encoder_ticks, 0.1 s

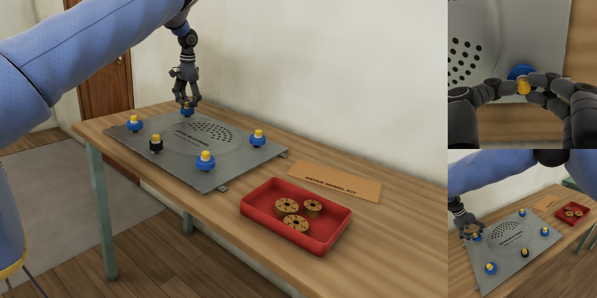R joints 117 -10 -120 66 -69 37 76, 845 242 49, 1 0 -100, -1 100 0, 11, tips 0 -18 158, 15 15 159, -15 16 160. Torso joints 516. Base. Camera 140 -768 466, 60 66 -45, 76 -65 6
3376,1930,687,2795,1268,2472,2914,11,0,-18,158,15,15,159,-15,16,160,516,0,0,2048

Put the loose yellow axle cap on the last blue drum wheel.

3375,1929,687,2794,1268,2473,2913,0,0,-13,156,15,11,157,-15,11,158,515,0,0,2048
